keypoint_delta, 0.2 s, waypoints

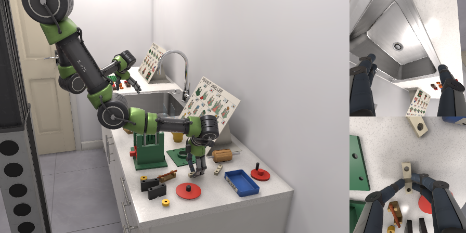R 102 684 1024, 2 100 -3, 53 -4 -85, 10, tips 0 -13 144, 12 14 146, -12 14 146. L -267 560 1708, 21 91 36, -93 7 36, 126, tips 0 75 145, 12 -74 147, -12 -74 147. Base. Camera 709, 1 39 92, 100 -3 0

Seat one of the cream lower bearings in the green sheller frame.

R475455511505500492493501508t500518491i500484493m500484493 L499500500 B500500500
